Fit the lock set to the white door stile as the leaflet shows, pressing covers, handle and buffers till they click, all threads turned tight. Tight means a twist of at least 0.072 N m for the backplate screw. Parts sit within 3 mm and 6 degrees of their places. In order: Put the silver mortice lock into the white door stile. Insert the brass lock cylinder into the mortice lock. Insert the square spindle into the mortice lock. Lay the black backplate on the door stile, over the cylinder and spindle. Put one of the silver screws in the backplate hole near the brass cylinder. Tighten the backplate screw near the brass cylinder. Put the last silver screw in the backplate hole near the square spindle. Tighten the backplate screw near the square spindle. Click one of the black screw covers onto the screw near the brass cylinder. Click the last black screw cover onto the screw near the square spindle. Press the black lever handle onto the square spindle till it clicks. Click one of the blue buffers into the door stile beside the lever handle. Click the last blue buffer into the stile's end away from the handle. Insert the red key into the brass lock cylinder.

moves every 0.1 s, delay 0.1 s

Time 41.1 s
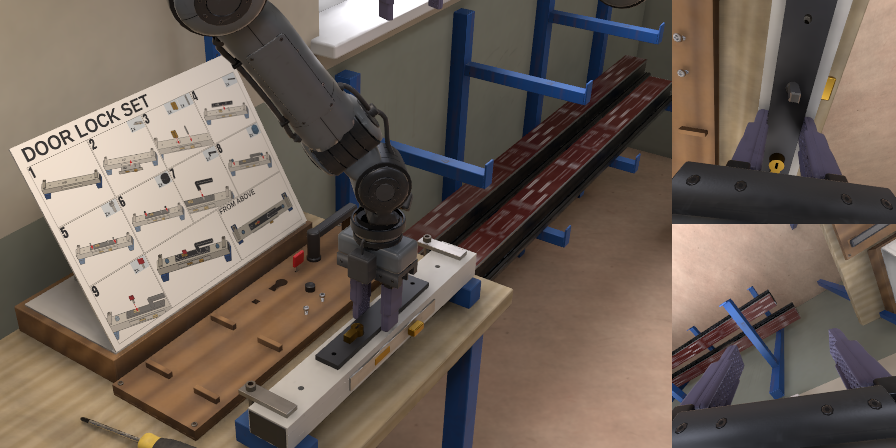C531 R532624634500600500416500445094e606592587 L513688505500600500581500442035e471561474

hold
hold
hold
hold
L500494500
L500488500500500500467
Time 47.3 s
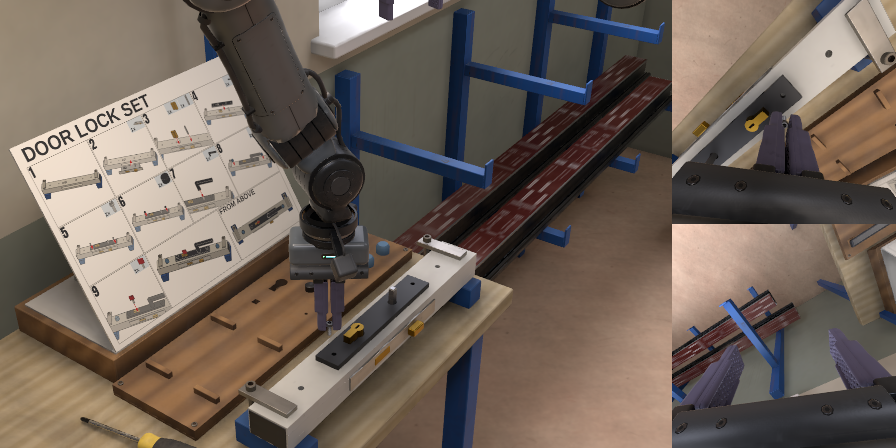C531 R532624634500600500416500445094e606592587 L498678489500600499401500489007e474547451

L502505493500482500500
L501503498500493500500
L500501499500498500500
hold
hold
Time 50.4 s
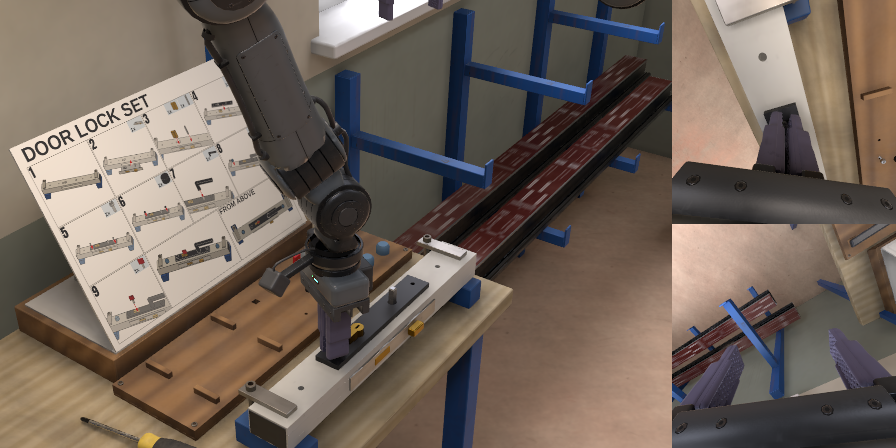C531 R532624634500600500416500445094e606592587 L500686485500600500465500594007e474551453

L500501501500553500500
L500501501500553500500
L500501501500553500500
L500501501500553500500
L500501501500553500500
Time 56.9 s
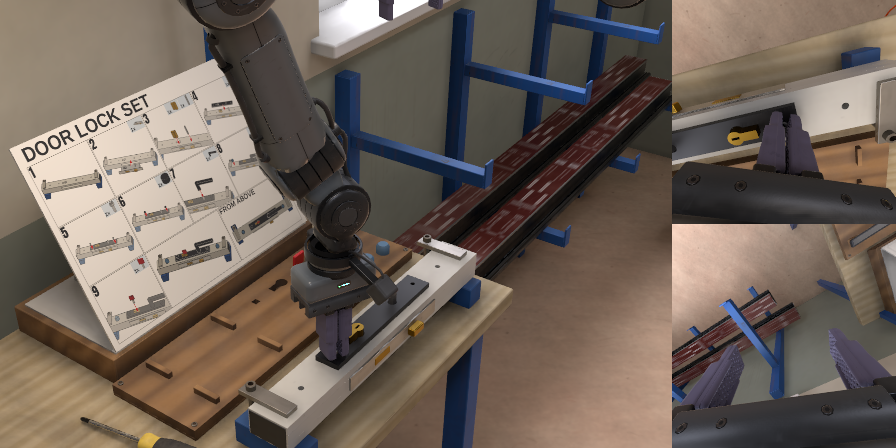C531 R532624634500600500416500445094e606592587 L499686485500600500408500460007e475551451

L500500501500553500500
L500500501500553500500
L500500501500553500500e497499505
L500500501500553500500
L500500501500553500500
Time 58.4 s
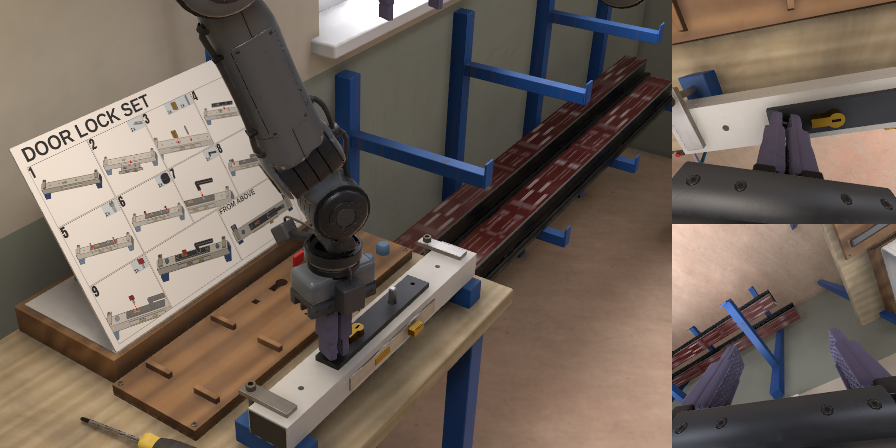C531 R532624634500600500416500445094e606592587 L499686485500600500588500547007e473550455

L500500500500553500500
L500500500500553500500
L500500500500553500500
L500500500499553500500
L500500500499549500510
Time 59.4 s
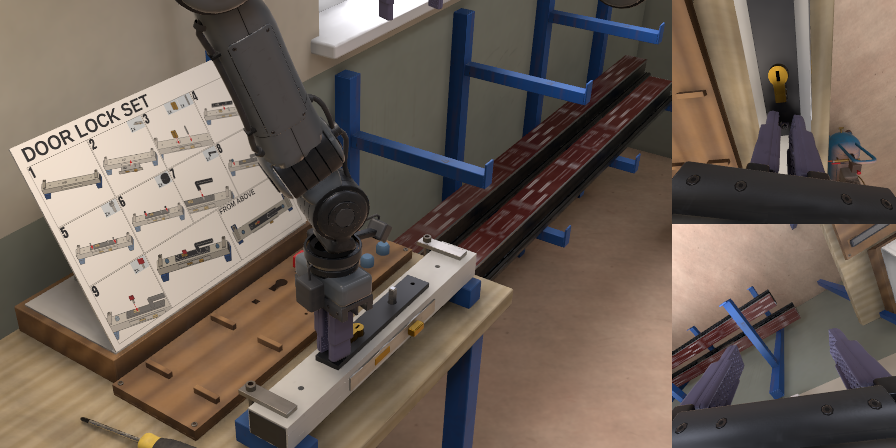C531 R532624634500600500416500445094e606592587 L499686486500600500562500421014e472550457

L500500500500457500500
L500500501500448500500
L500500499500447500500
L500500499500447501500
L500500500500447501500
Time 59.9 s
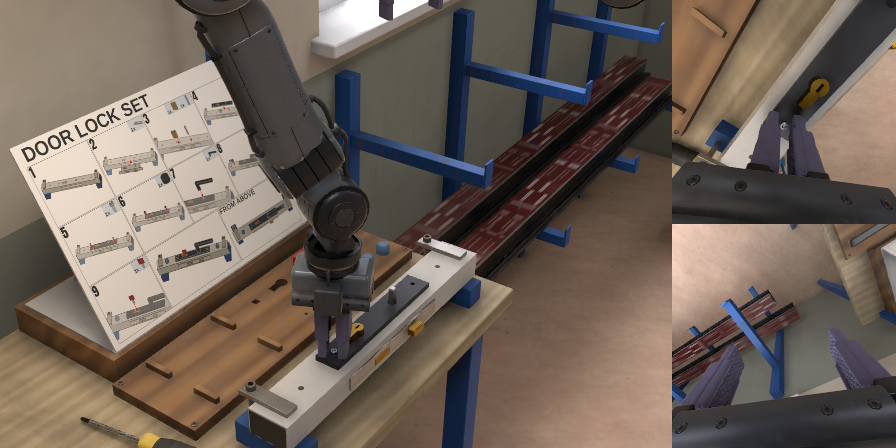C531 R532624634500600500416500445094e606592587 L499686485500600500600500495014e472550456

L500500501500447500500
L500500500500447500500
L500500499500447500500
L500500500500447500500
L500500500500447500500
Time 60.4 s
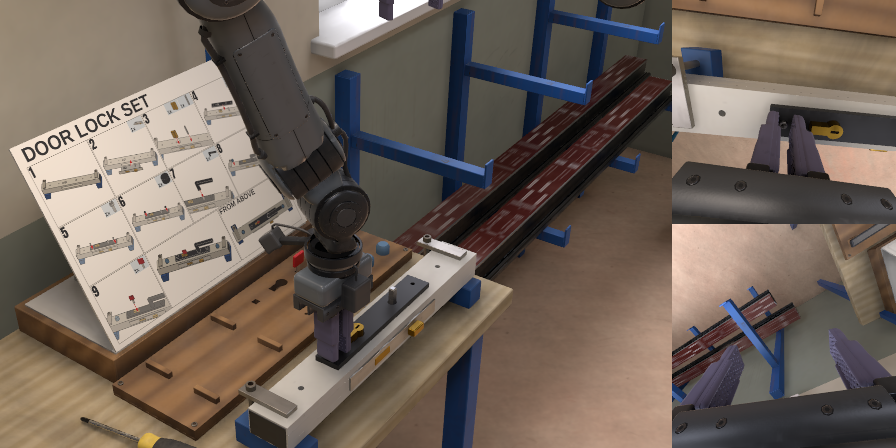C531 R532624634500600500416500445094e606592587 L500686485500600500556500583014e473550454

L500500500500447500500e500500500
L500500500500447501500
L500500501500447501500
L501500500500447500500
L500500500500447500500
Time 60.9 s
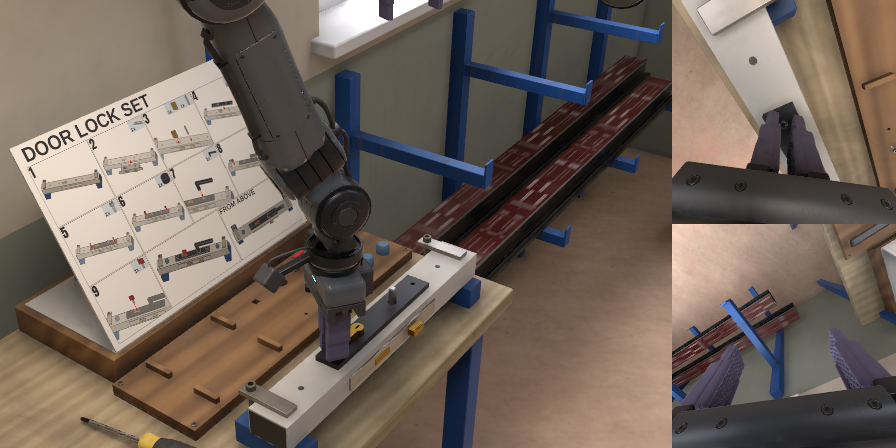C531 R532624634500600500416500445094e606592587 L500686486500600500459500591014e474551453

L499500500500447500500
L500500500500448500500
L500500500500448500500
L500500499500447500500
L500500500500447500500
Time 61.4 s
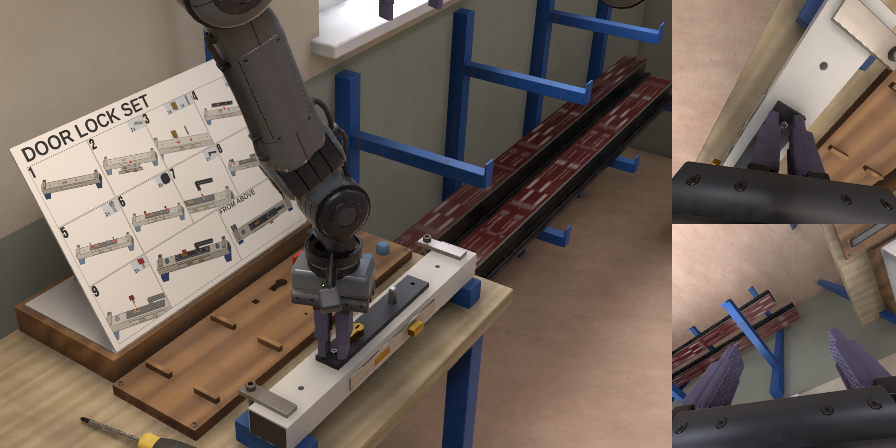C531 R532624634500600500416500445094e606592587 L499686486500600500401500513014e475551452

L500500500500447500500e500500501
L500500500500447500500
L499500501500447501500
L501500499500447500500
L501500500500447500500
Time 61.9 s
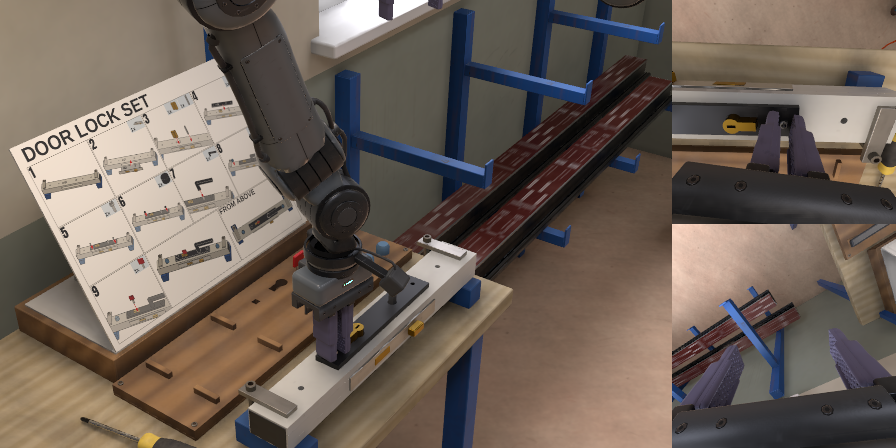C531 R532624634500600500416500445094e606592587 L499686485500600499437499422014e475551451

L500500500500447500500
L500500501500451500500
L500500500500470500500
L500500500500490501500
hold
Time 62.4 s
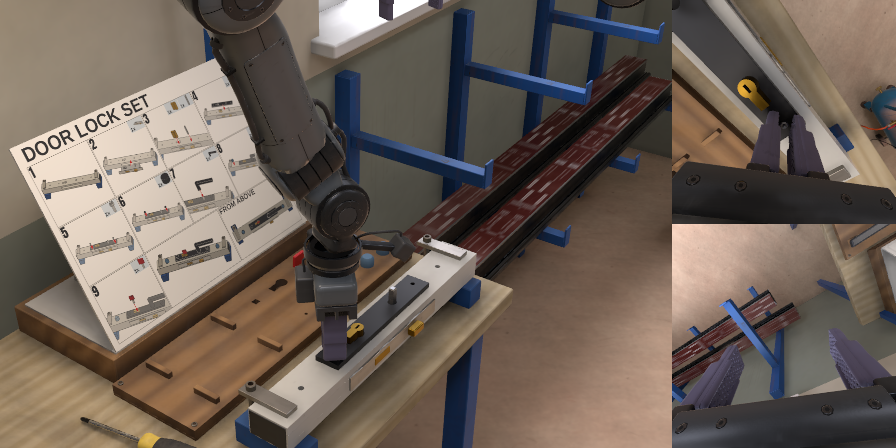C531 R532624634500600500416500445094e606592587 L499686485500600499510499401014e476552450

L500500500500500500486
L500500500
hold
hold
hold
hold
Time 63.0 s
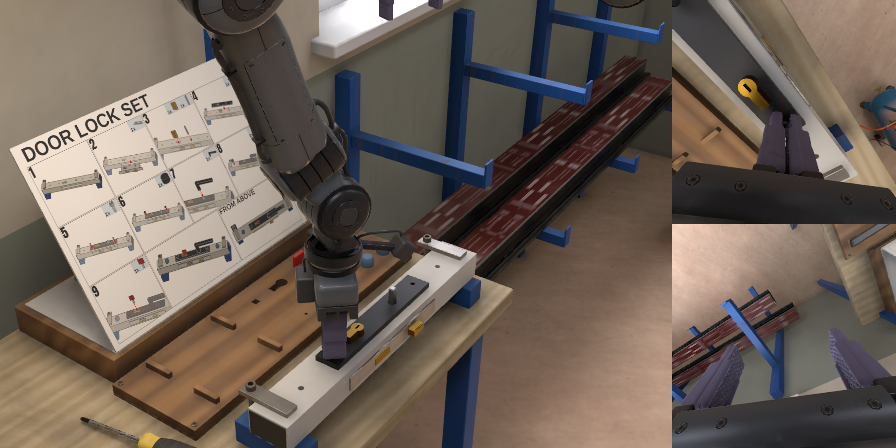C531 R532624634500600500416500445094e606592587 L499686485500600499511499401007e477552450

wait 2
L500500500500523500500
L500500500500545499500
L500500500500552499500
L500500500500553500500e497499505
L500500500500553500500
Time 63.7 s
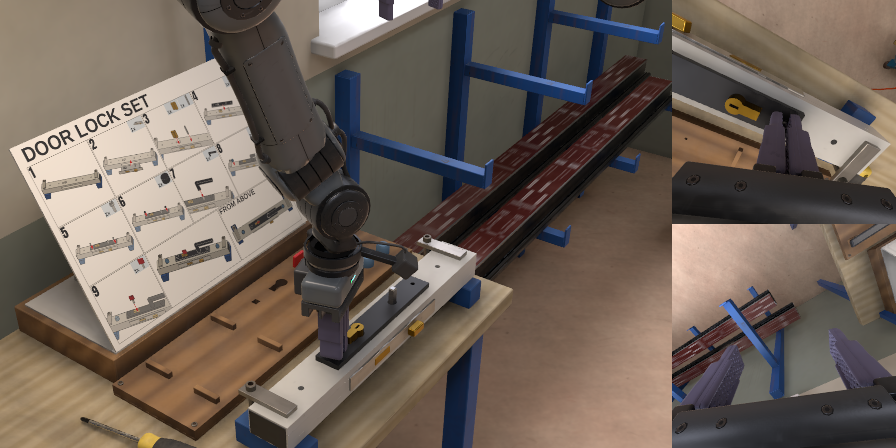C531 R532624634500600500416500445094e606592587 L499686485500600500457500410007e476552450

L500500500500553500500
L500500500500553500500
L500500500500553500500
L500500500500553500500
L500500500499553500500
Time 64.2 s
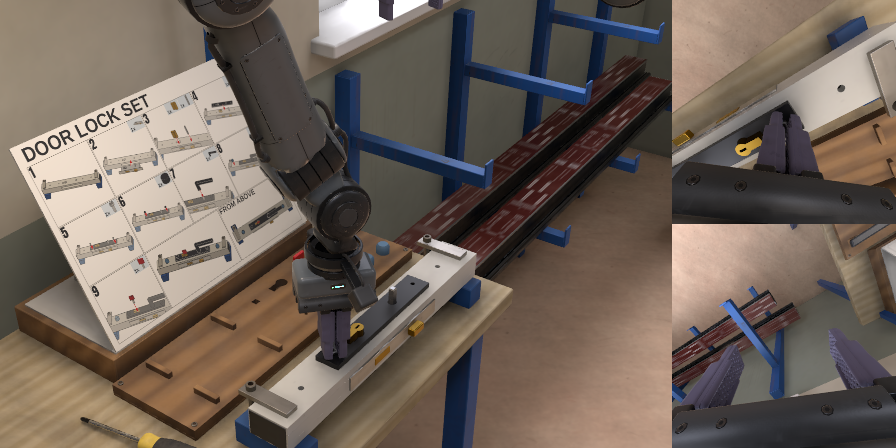C531 R532624634500600500416500445094e606592587 L499686485500600500401500489007e475551452

L500500500499553500500
L500500500500552500500
L500500500500553499500
L500500500500553499500e497499505
L500500500500553500500
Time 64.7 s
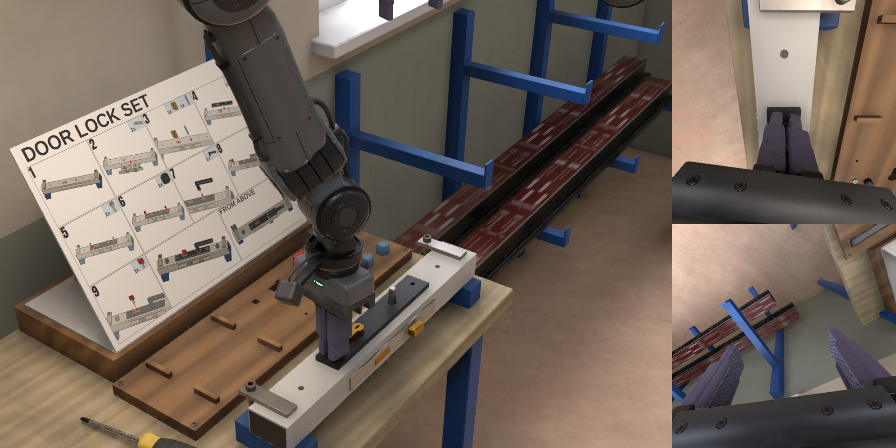C531 R532624634500600500416500445094e606592587 L499686485500600500439500579007e475551453

L500500500500553500500
L500500500500553500500
L500500500500553500500
L500500500500553500500
L500500500500553500500
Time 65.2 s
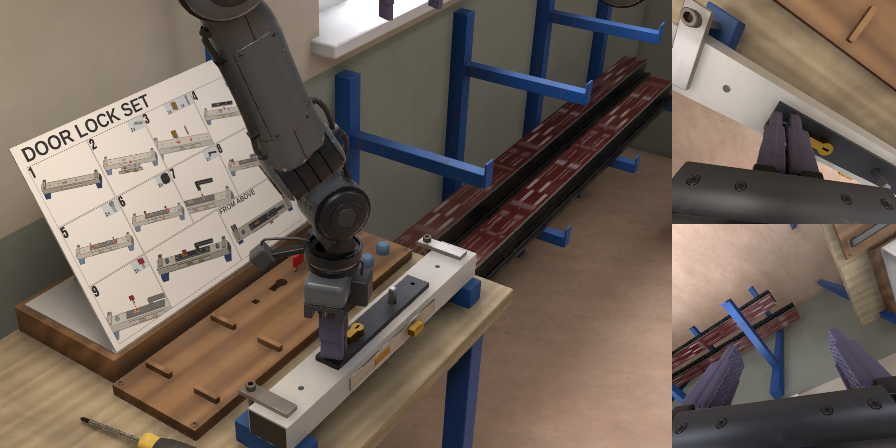C531 R532624634500600500416500445094e606592587 L499686485500600500536500593007e473550454

L500500500499553500500
L500500500499553500500
L500500501500553500500e497499505
L500500501500553500500
L500500501500553500500
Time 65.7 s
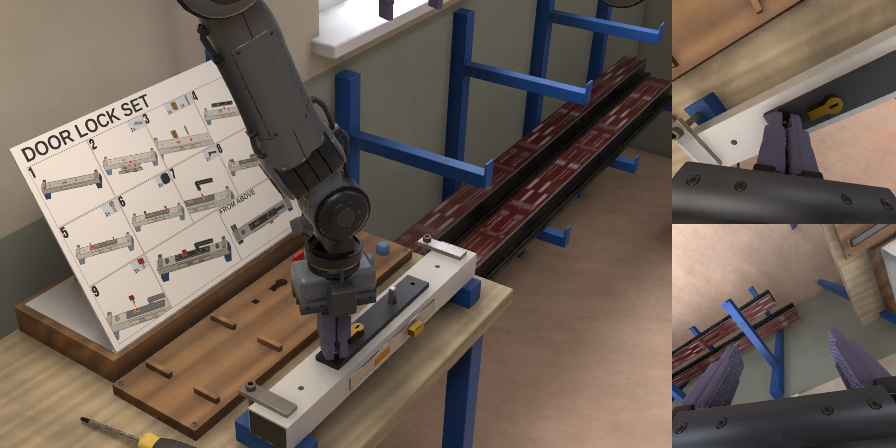C531 R532624634500600500416500445094e606592587 L499686485500600500598500518007e473550456

L500500501500552500500
L500500500500552499500
L500500500500549499510
L500500500500531500507
hold
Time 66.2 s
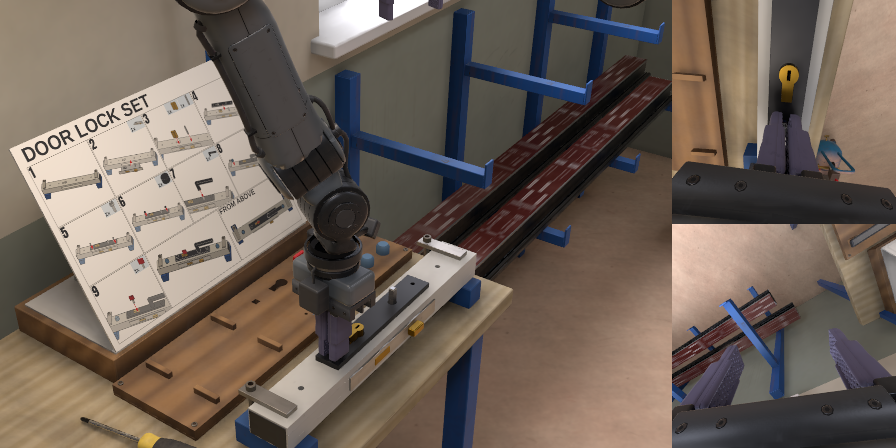C531 R532624634500600500416500445094e606592587 L499686485500600500569500427007e472550457

hold
L500500500500496500500
L500500500500477500500
L500500500500457500500
L500500499500449500500
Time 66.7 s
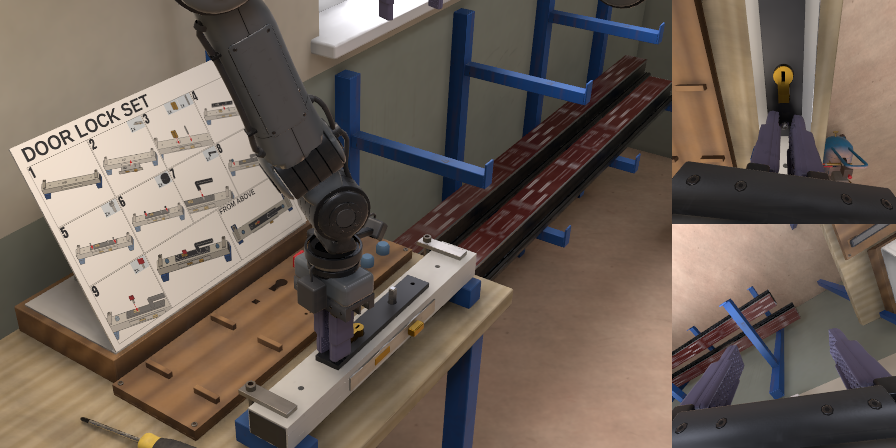C531 R532624634500600500416500445094e606592587 L499686486500600500573500432014e472550457

L500500500500447500500e500500500
L500500500500447500500
L500500501500447500500
L500500499500447500500
L500500500500447500500
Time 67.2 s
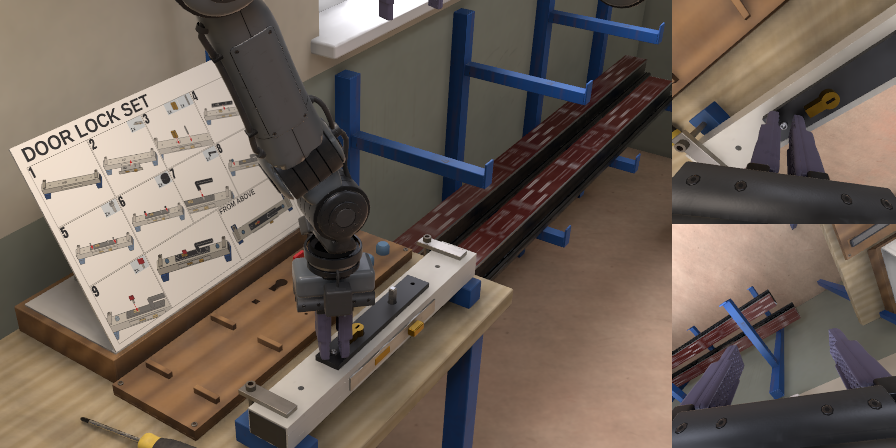C531 R532624634500600500416500445094e606592587 L499686486500600500597500525014e473550456

L500500500500447500500
L500500500500447501500
L500500500500447501500
L500500500500447500500
L500500500500447500500
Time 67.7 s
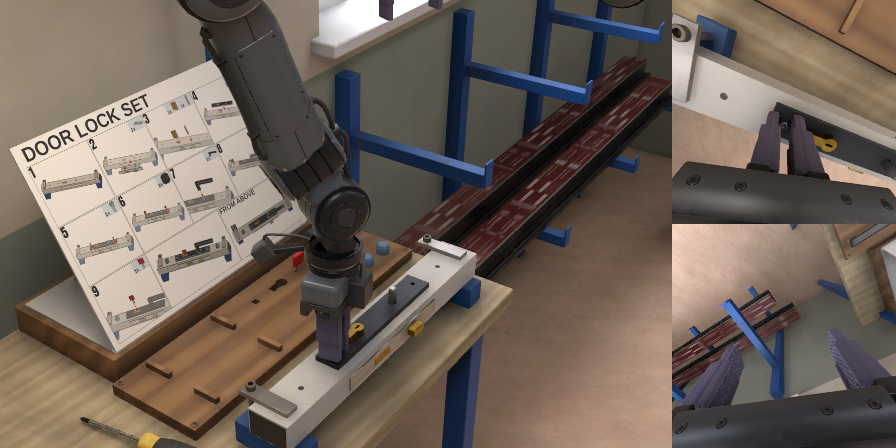C531 R532624634500600500416500445094e606592587 L499686485500600500529500596014e474551454

L500500500500448500500e500500500
L501500500500448500500
L499500501500447500500
L500500500500447500500
L500500500500447501500
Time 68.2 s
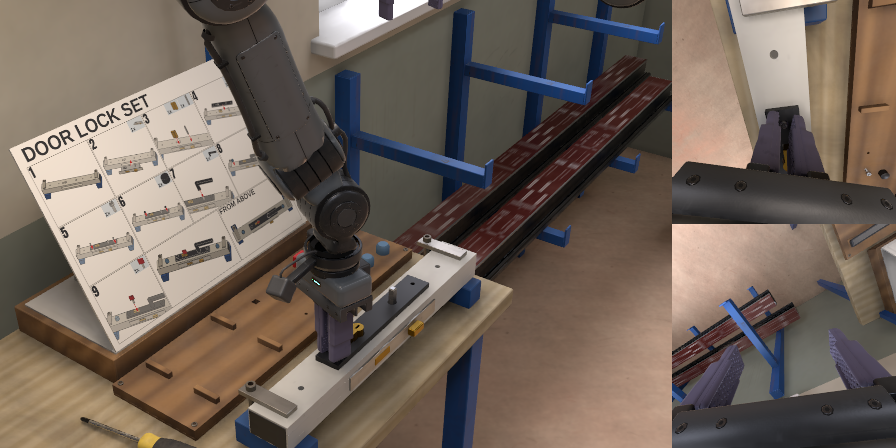C531 R532624634500600500416500445094e606592587 L499686486500600500433500575014e474551453

L500500500500447500500
L501500500500447500500
L500500500500447500500
L500500500500447500500
L500500500500447500500e500500500
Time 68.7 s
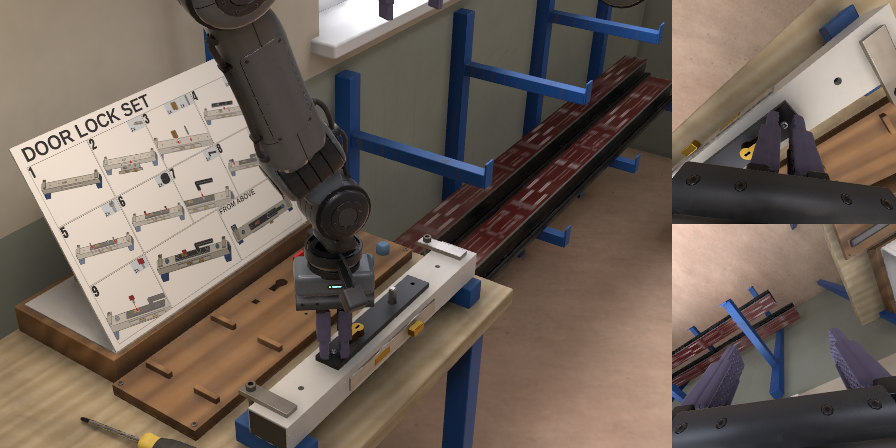C531 R532624634500600500416500445094e606592587 L500686486500600500402500482014e475551451

L500500500500447500500
L500500500500447501500
L500500499500447500500
L500500501501448500500
L499500500500451500500
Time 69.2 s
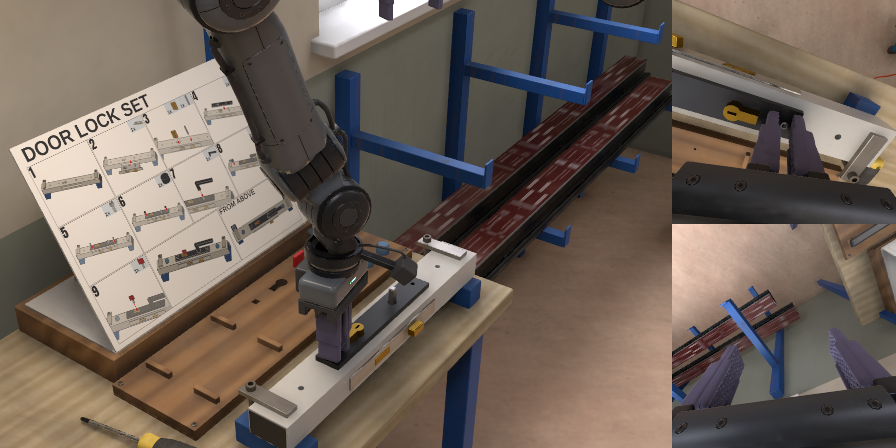C531 R532624634500600500416500445094e606592587 L500686485500600500464500407014e476552450

L501500500500470500500
L500500500500490500500
hold
L500500500500500500486
hold
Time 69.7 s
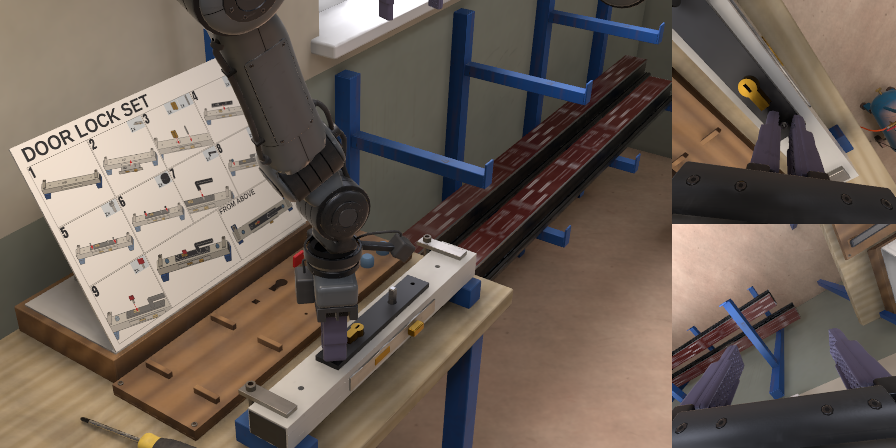C531 R532624634500600500416500445094e606592587 L499686485500600500511500401014e477552450

hold
hold
hold
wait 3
L500500500500523500500
L500500500500546500500
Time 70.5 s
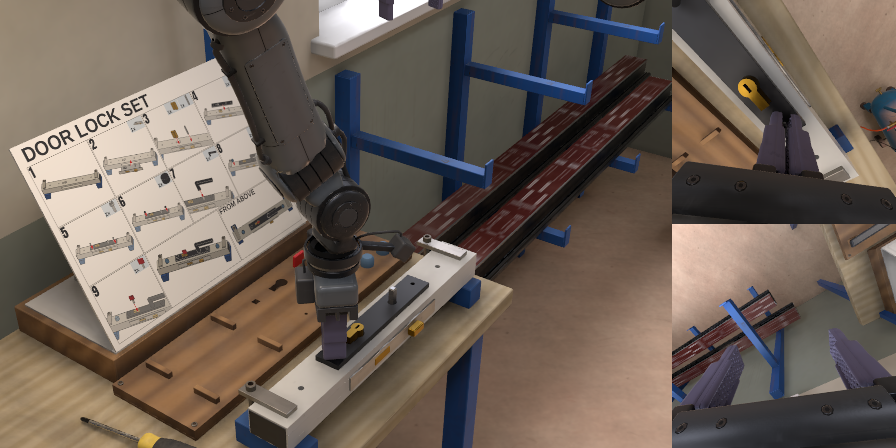C531 R532624634500600500416500445094e606592587 L499686485500600500511500401007e477552449

L500500500500552500500e496498505
L500500500500552500500
L500500500500553500500
L500500500500553500500
L500500500500553500500
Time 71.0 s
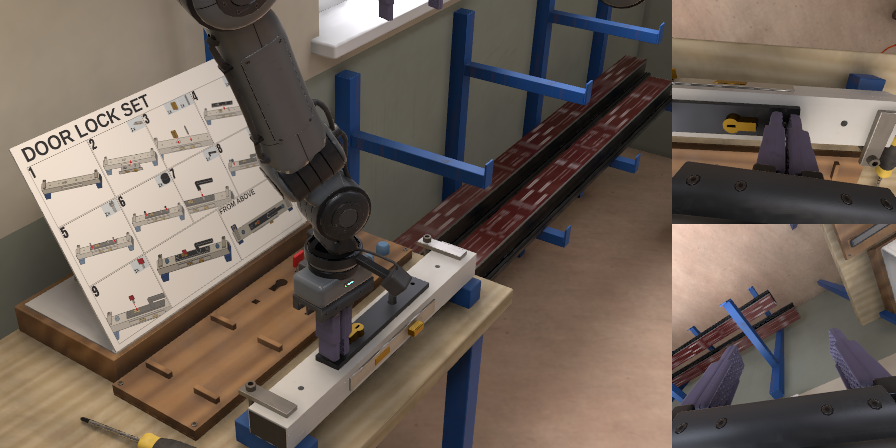C531 R532624634500600500416500445094e606592587 L499686485500600500425500434007e475551451

L500500500499553500500
L500500500499553500500
L500500500500553500500
L500500500500553500500
L500500500500553500500
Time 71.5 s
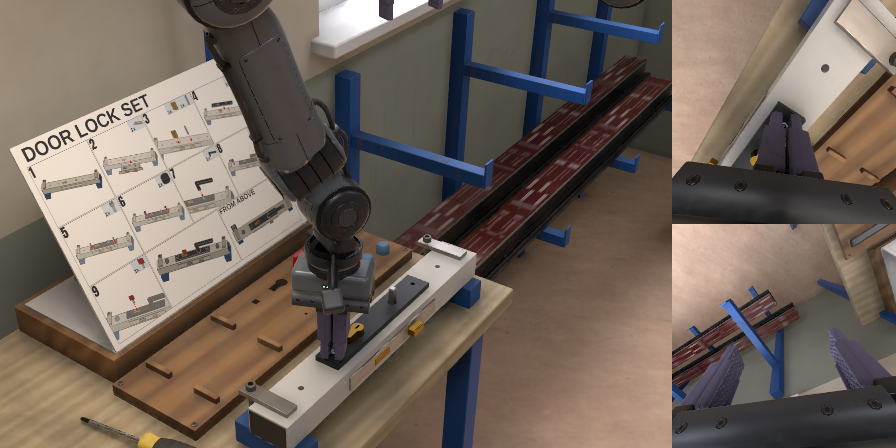C531 R532624634500600500416500445094e606592587 L499686485500600500405500530007e475551452

L500500500500553499500
L500500500500553499500e497499505
L500500500500553500500
L500500500500552500500
L500500500499552500500
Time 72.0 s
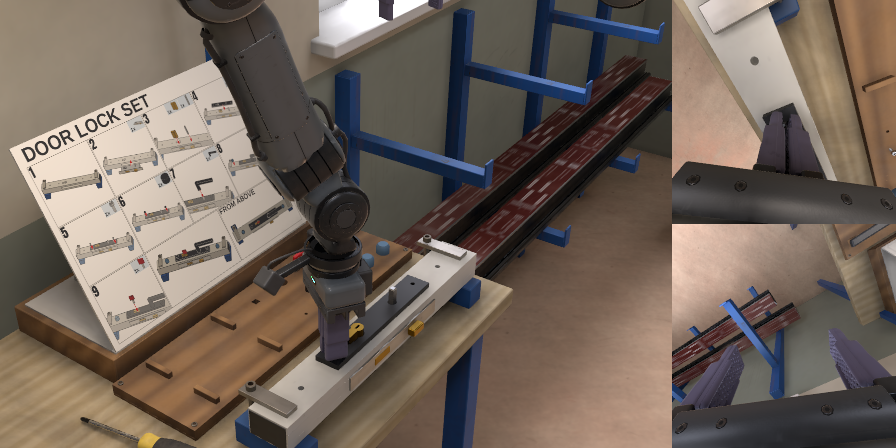C531 R532624634500600500416500445094e606592587 L499686485500600500476500597007e474551454

L500500500500553500500
L500500500500553500500
L500500500500553500500
L500500500500553500500
L500500500500553500500
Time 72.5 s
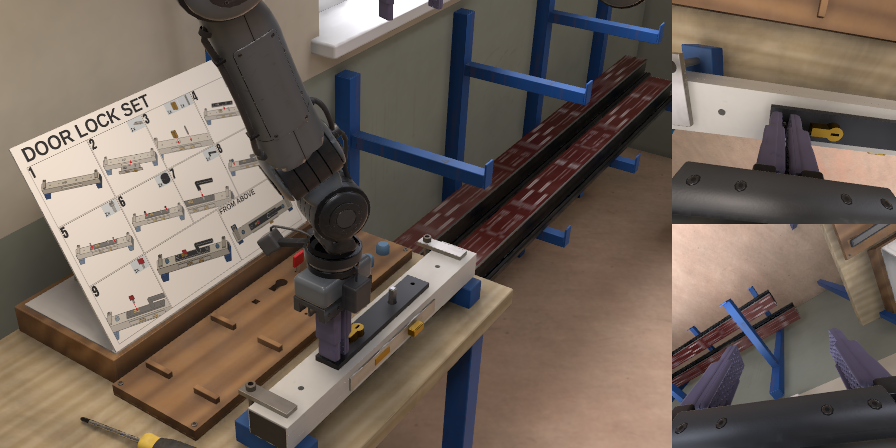C531 R532624634500600500416500445094e606592587 L499686485500600500570500572007e473551455

L500500500500553500500e497499506
L500500500500553500500
L500500500500553500500
L500500500499553500500
L500500500499553500500
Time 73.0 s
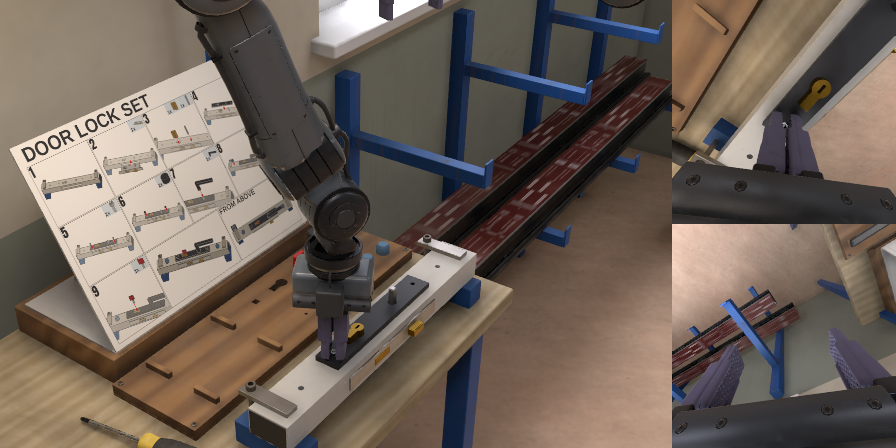C531 R532624634500600500416500445094e606592587 L499686485500600500597500478007e472550457

L500500500500549500510
L500500500500530500507
L500500500500510500500
hold
L500500500
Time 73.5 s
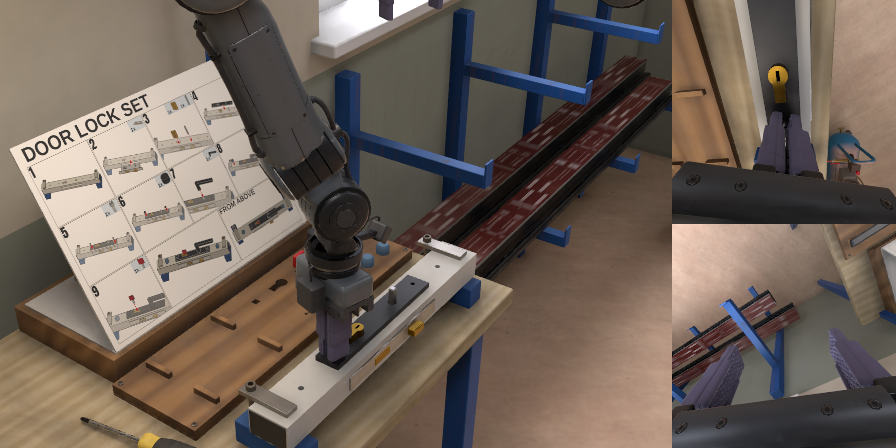C531 R532624634500600500416500445094e606592587 L499686485499600500562500421013e472550458

hold
L500500500500496500500
L500500500500478500500
L500500500500457500500
L500500500500448500500
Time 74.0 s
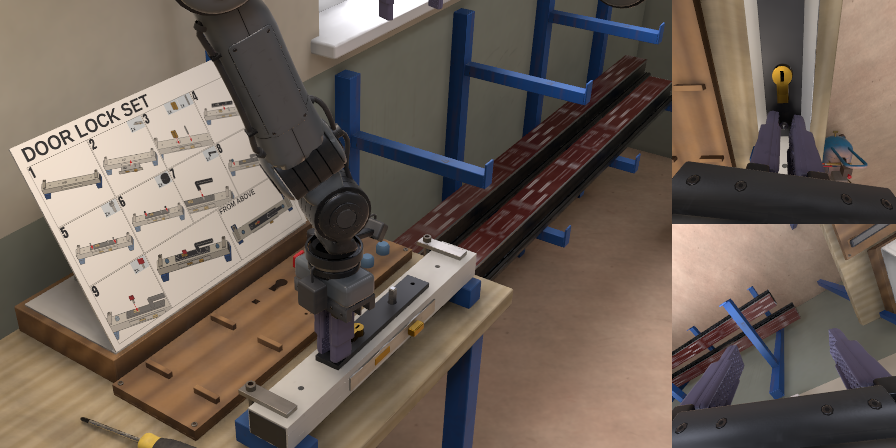C531 R532624634500600500416500445094e606592587 L500686486500600500573500431014e472550457

L500500500500448500500
L500500500500448500500
L500500500500447500500e500500500
L500500500500447500500
L500500501500447501500
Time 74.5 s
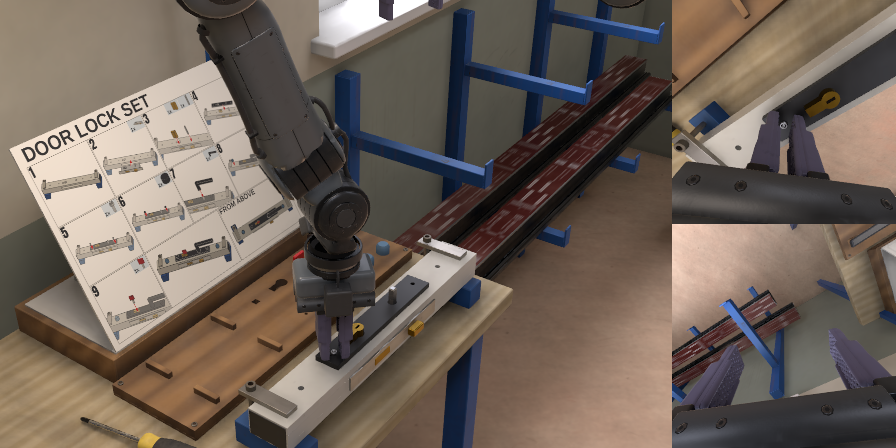C531 R532624634500600500416500445094e606592587 L500686485500600499597500525014e473550456

L500500499500447501500
L500500500500447500500
L500500500500447500500
L500500500500447500500
L500500500500447500500
